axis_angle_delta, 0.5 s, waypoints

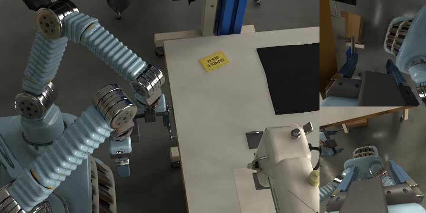R 344 -166 921, 0 0 -100, 0 -100 0, 94. L 428 35 703, 0 -1 -100, -100 0 0, 85. Camera 385 -675 1964, 5 52 -85, 99 -11 -1

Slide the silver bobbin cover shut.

right position: 0.0 0.0 0.0; rotation: -0.22 -0.97 0.01 0.1
left position: 2.0 -1.0 12.4; rotation: -0.16 -0.97 -0.20 18.0
